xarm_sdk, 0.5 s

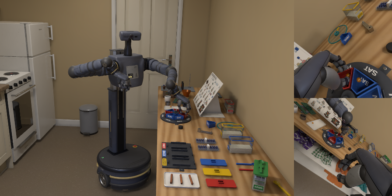R 480 -341 233, 2 6 -100, 62 78 6, 15, tips 15 32 124, 23 62 126, 7 62 125, -10 40 66, -22 39 59. L 719 17 62, 3 2 -100, -84 -54 -4, 20, tips 15 -29 124, 24 -64 126, 6 -64 125, -10 -40 63, -21 -39 57. Base. Camera 1991 -1411 744, -73 62 -29, 64 77 3
right.set_servo_cartesian([479.6, -340.7, 232.9, 176.7, -1.2, 141.6])
right.set_gripper_position(132)
right.move_thumb(14.6, 31.9, 124.4)
right.move_index(23.5, 61.8, 125.9)
right.move_middle(6.6, 61.8, 125.2)
right.move_ring(-10.0, 39.9, 65.7)
right.move_little(-21.7, 38.9, 59.4)
left.set_servo_cartesian([719.4, 16.8, 61.6, -177.9, -0.1, -57.3])
left.set_gripper_position(177)
left.move_thumb(15.0, -29.4, 124.3)
left.move_index(24.1, -64.3, 125.5)
left.move_middle(6.1, -64.4, 125.1)
left.move_ring(-10.0, -39.9, 62.5)
left.move_little(-21.2, -39.2, 56.9)
base.move(0.0, 0.0, 0.0)

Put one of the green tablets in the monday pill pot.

right.set_servo_cartesian([479.6, -340.8, 232.8, 176.7, -1.2, 141.6])
right.set_gripper_position(137)
right.move_index(23.4, 61.8, 125.9)
right.move_middle(6.6, 61.9, 125.1)
right.move_ring(-10.0, 40.0, 65.9)
right.move_little(-21.5, 38.9, 59.4)
left.set_servo_cartesian([705.4, 31.2, 85.4, -177.9, -0.1, -55.8])
left.set_gripper_position(179)
left.move_thumb(14.9, -29.3, 124.2)
left.move_index(24.1, -64.8, 125.6)
left.move_middle(6.1, -64.6, 125.0)
left.move_ring(-9.9, -39.8, 66.2)
left.move_little(-21.3, -39.2, 58.5)
